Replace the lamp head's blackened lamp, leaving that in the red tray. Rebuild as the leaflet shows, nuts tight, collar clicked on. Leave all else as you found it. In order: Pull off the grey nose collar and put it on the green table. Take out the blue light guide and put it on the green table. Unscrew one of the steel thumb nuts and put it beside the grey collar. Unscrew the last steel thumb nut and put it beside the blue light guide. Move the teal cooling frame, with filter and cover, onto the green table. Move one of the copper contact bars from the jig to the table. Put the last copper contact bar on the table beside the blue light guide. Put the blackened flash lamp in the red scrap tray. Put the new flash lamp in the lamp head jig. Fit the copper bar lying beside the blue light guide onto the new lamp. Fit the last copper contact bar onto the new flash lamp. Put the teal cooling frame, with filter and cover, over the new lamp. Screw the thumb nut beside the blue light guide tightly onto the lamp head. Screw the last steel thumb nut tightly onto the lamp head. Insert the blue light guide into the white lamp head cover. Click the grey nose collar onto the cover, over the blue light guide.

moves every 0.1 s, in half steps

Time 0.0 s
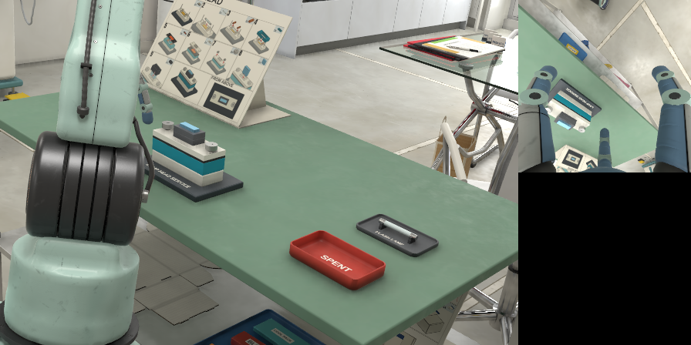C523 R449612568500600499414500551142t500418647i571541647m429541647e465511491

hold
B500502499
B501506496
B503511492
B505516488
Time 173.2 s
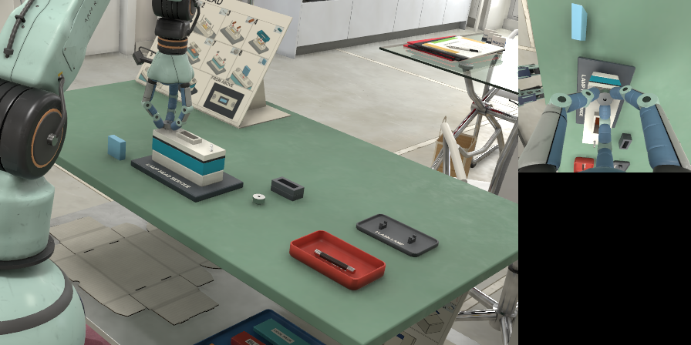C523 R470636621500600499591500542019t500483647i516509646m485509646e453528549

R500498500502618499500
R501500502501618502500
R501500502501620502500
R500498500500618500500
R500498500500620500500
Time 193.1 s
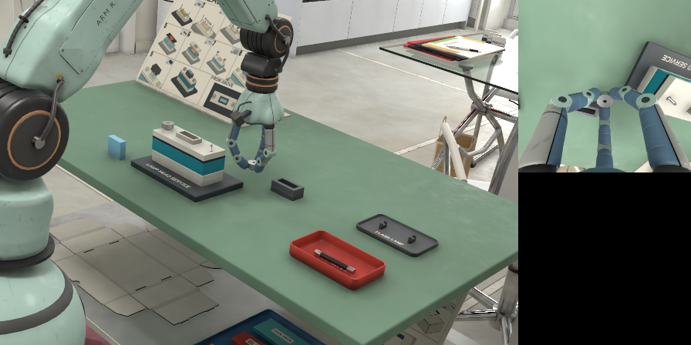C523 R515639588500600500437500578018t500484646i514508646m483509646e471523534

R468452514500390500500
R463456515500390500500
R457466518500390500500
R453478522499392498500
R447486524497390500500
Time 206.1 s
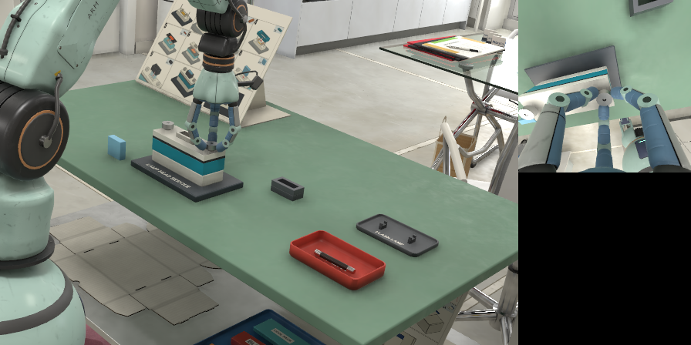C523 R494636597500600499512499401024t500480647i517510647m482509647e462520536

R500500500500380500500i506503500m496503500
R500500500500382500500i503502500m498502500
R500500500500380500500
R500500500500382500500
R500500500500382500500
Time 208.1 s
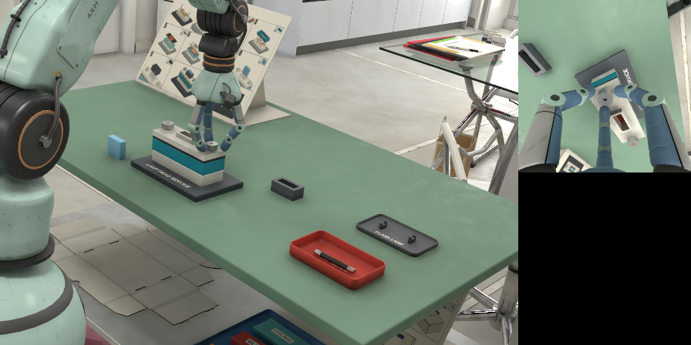C523 R494636597500600500401500511034t500475647i522512647m478512647e462520536

R500500500499382498500t500506500i495497500m505497500
R500500500500380500500
R500500500500390500500t500506500i495497500
R500500500500430500500t500506500i495497500m505497500
R500500500500474500500t500506500i495497500m505497500
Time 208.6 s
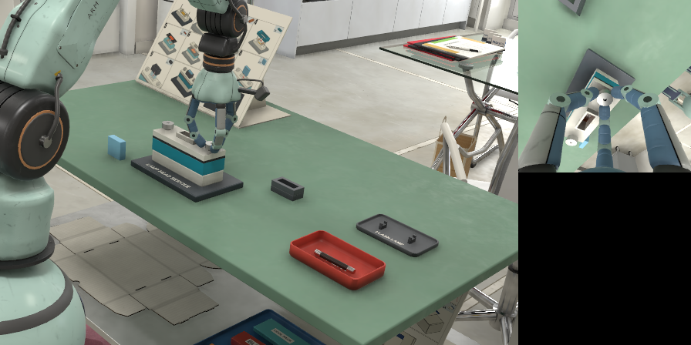C523 R494636597500600500434500425022t500482647i517510647m483510647e462520536

Rt500501499i498499499m502499499
Rt500504497i494496496m506497496
R500502500500508500500t500508496i489493494m511494494
R500500500500550500500t500511495i487491493m514493493
R500498500500596500500i487492493
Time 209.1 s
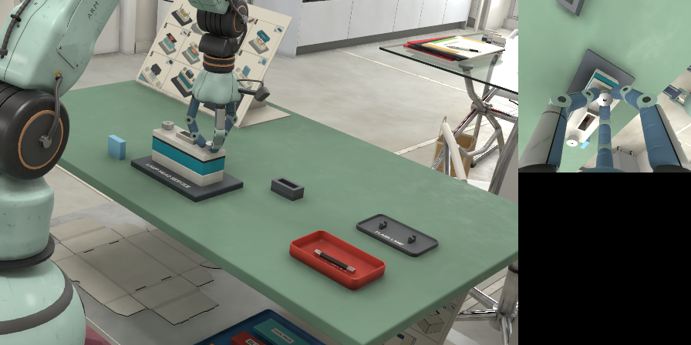C523 R494636597500600500425500434019t500483647i516509647m485510646e462520536

R500500500500616500500m512492493
R500500500500616500500
R500498500500622500500m511491494
R500498500500620500500
R500498500501618502500
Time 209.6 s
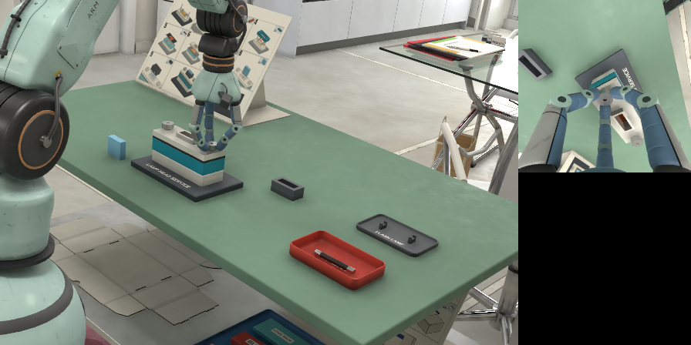C523 R494636597500600499408501539019t500484646i516509647m485510646e462520536

R500500500501618502500
R500500500500622500500
R500498500500620500500
R500498500500618500500
R500500500500620500500
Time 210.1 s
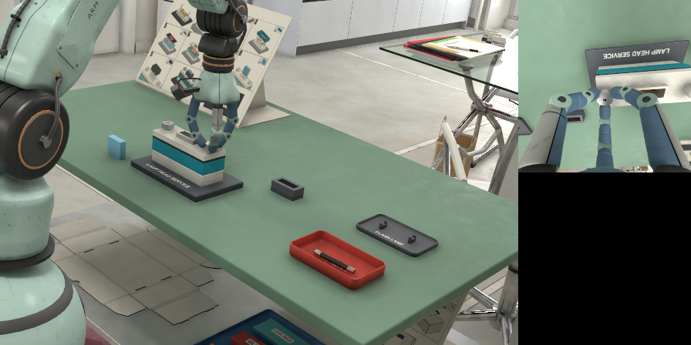C523 R494636597500600499494501600019t500483646i516509647m485509646e462520536

R500500500502620499500
R500498500503618500500
R500498500501618502500i486494493m510491494
R501498502500618500500
R501498502500618500500
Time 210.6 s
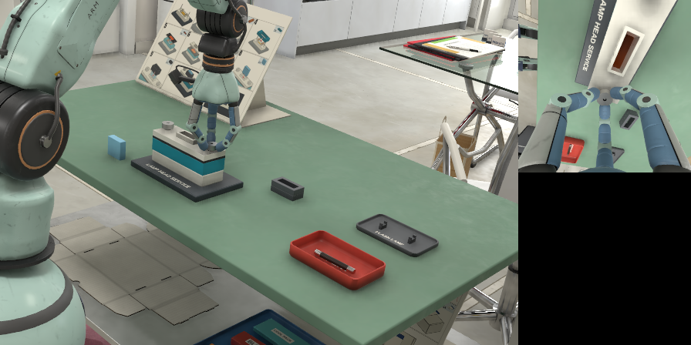C523 R494636597500600499587500549019t500483647i515509647m485509646e462520536

R502500499502620499500
R502500499502618499500
R500498500501620502500
R500498500501620502500
R502498499500618500500
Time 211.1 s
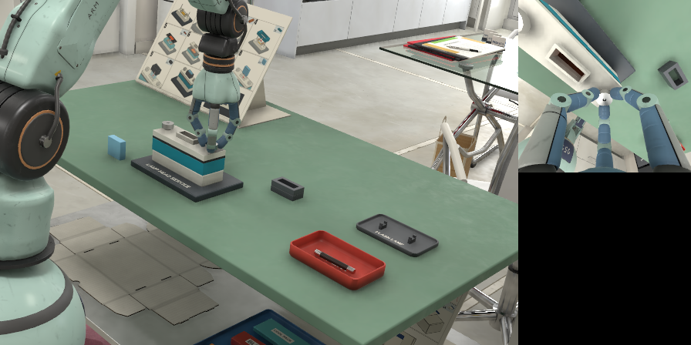C523 R494636597500600500581500442019t500483647i515509647m484508646e462520536

R500498500500618500500
R500500500500618500500
R500498500502620499500i488493494
R500498500500614500500
R500498500500570500500
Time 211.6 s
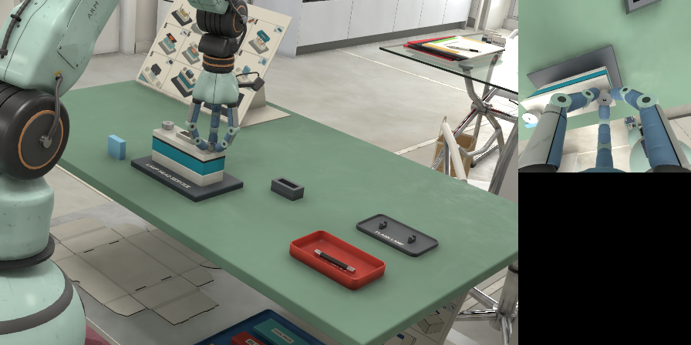C523 R494636597500600500485500401019t500483647i515509647m484508647e462520536

R500498500500524500500
Rt500509496i490494495m510493495
Rt500507497i492495496m508494496
hold
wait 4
R500498500500498500500t500504498i496497498m504497498
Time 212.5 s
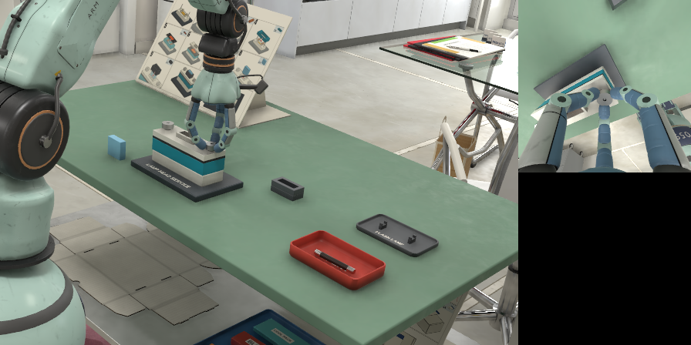C523 R494636597500600500475500403019t500483647i515509647m484509647e462520536

R500498500500488500500t500501500i499500500m501500500
R500498500500448500500t500498500i502501500m498501500
R499498498500404500500t500496500i504502500m497502500
R499498498499386498500t500493499i506503499m495503499
R500500500499382498500t500493500i505502500
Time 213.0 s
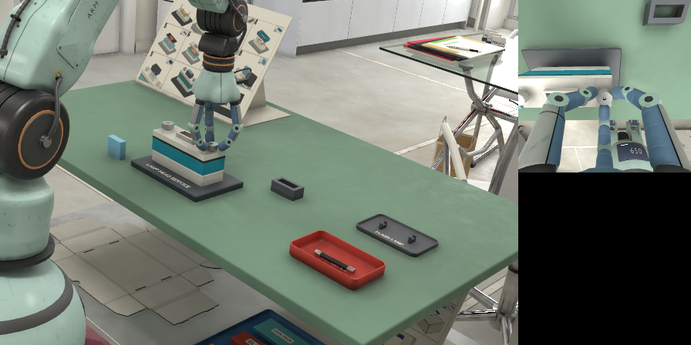C523 R494636597500600500524500403025t500480647i518511647m482510647e462520536

R500500500500382500500t500496500i503501500m498502500
R500502500500378500500t500499500i501500500
R500500500500380500500t500501500
R500500500498378501500
R500500500500380500500
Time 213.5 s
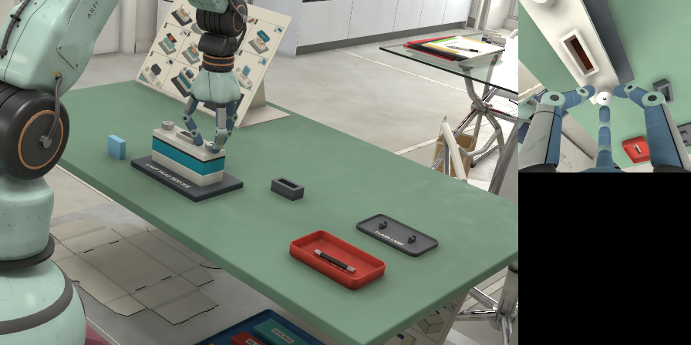C523 R494636597500600500600500491033t500475647i521512647m479512647e462520536

R500500500500382500500
R500500500499382498500
R500500500499382498500
R500500500500382500500
R500500500500380500500
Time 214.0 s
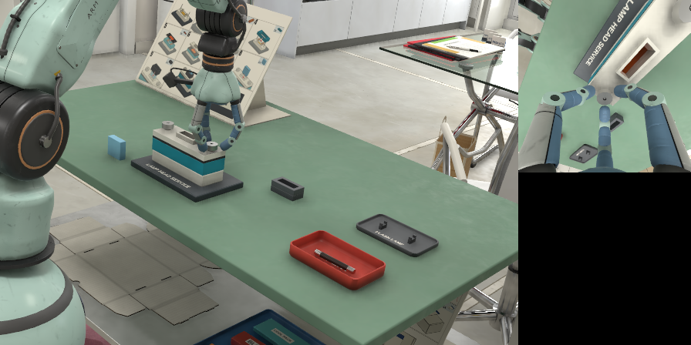C523 R494636597500600500551500586033t500476647i521512647m479512647e462520536

R500500500499382498500
R500500500499382498500
R500500500497380500500
R500500500498382501500
R500500500500380500500
